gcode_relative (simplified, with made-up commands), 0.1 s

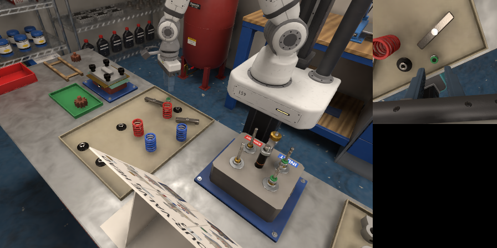R 292 -301 78, 0 0 -100, -39 -92 0, 32. Base. Camera 841 207 570, -59 -44 -68, -64 77 6

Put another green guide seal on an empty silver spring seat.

G91 G1 X0.9 Y0.1 Z-4.1
